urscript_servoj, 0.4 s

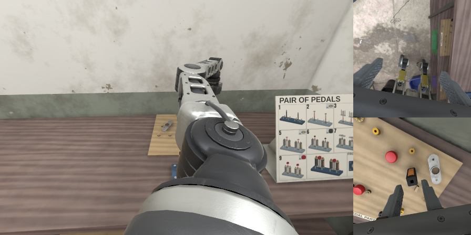R joints 99 69 89 37 83 88 -71, 79 -790 114, 0 0 -100, -58 -82 0, 36. L joints 137 21 -114 75 -48 98 -132, 452 108 357, 0 0 -100, 0 -100 0, 110. Torso joints 410. Base. Head -74 32. Camera 64 -87 456, 23 -82 -52, -96 -27 0
servoj([1.7210, 1.1964, 1.5454, 0.6541, 1.4492, 1.5413, -1.2333]) # right
rq_move(171) # right
servoj([2.3833, 0.3619, -1.9841, 1.3155, -0.8319, 1.7019, -2.2986]) # left
rq_move(0) # left
set_torso([0.410])
set_base([0.000, 0.000, 0.0000])
set_head([-1.2990, 0.5499])

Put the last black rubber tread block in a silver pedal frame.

servoj([1.6606, 1.2038, 1.6515, 0.6476, 1.4248, 1.4928, -1.2262]) # right
set_base([0.000, 0.000, 0.0002])
set_head([-1.2972, 0.5499])
